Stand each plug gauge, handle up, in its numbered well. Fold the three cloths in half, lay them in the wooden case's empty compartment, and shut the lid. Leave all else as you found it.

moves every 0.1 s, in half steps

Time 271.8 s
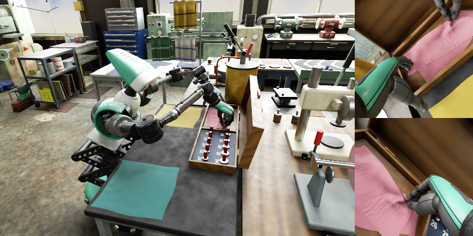C528 R557643497500600500600500492000t514537625i523549625m507552626r490542556l478542551e468618446 L548644553496600501409496541096t515508624i524390621m506397625r490460566l479461559e496621638

Li499508505
R502500500
R504498499 Li500505502
R508496501 Li500504501m500501501
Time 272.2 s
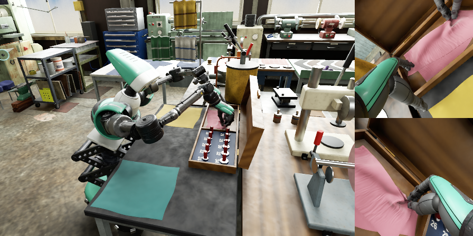C528 R557643496500600500600500492000t514537625i523549625m507552626r490542556l478542551e469618446 L548644553496600501409496541096t515508624i524396625m506397625r490460566l479461559e496621638

R512494500 Lm500502501
R516492499
R518492499 L500504500i500502501
R518492499
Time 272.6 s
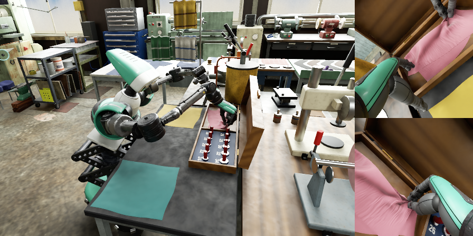C528 R560642496500600500600500492000t514537625i523549625m507552626r490542556l478542551e470617449 L548644553496600501409496541096t515508624i524397625m506397625r490460566l479461559e496621638

R518492499
R518492497
R516492497
R512494500
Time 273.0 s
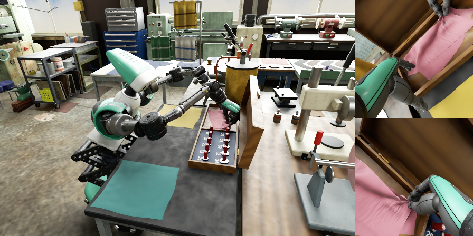C528 R564640496500600500600500492000t514537625i523549625m507552626r490542556l478542551e472617451 L548644553496600501409496541096t515509624i524398626m506398626r490460566l479461559e496621638

R508494499
hold
Lm500501500
Li500500499
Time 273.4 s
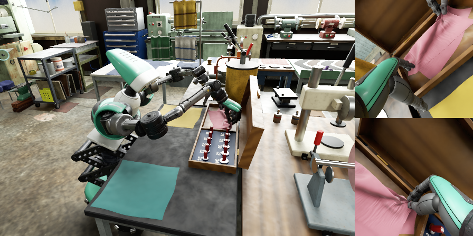C528 R565640496500600500600500492000t514537625i523549625m507552626r490542556l478542551e473616452 L548644553496600501409496541096t515509624i524398626m506398625r490460566l479461559e496621638

hold
hold
Rt506540479i496484492m498481488r500500501l500500501 Li501499499
Rt503521490i499497497m499494494r500499504 Li501498498
Rt501500498i501513501m500508498r500498508l501498505 Li501496498
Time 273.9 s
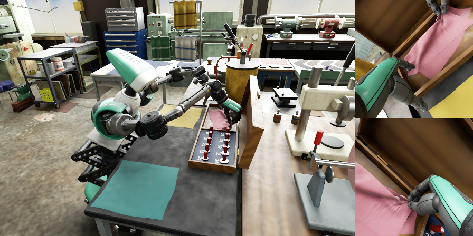C528 R565640496500600500600500492000t514537625i523551625m506553625r490542558l478541552e473616452 L548644553496600501409496541094t515509624i524400626m506398625r490460566l479461559e496621638

Rt501492499i501513500m500512499r500499505l501498507 Li501494497
Rt501490500i500514500m500512500 Li501493496
Rt500491501i500507500m500507501r500500502l500499504 Li501492496
Rt500497500i500502500l500500502 Li500493496
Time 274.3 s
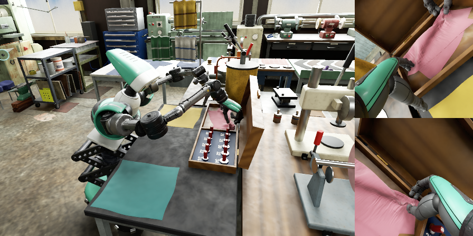C528 R565640496500600500600500492022t515529624i523566625m506565625r490541564l478539559e473616452 L548644553496600501409496541096t515508624i525394623m506398625r490460566l479461559e496621638

Rt500499500r500500502 Li500498500m501500500
Rt500496500i500503500m500504500r500500502 L500502500i499504503
R500498502i500504500 L500500500i499506503
R500496500 L500496500i499505502
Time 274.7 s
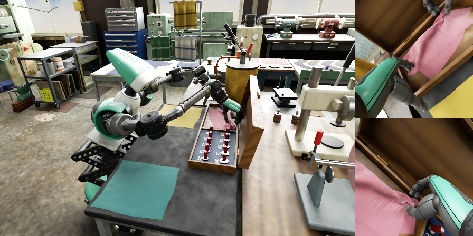C528 R565640496500600500600500492027t515526624i524568625m506568625r490541566l478539560e473616452 L548644553496600501409496541096t515508624i524395624m507398625r490460566l479461559e496621638

R498492500 L498492500i500503501
R496490501 L498488500m499500500
R496488501e501488504 L500484500
R496488501e498488502 L500482500
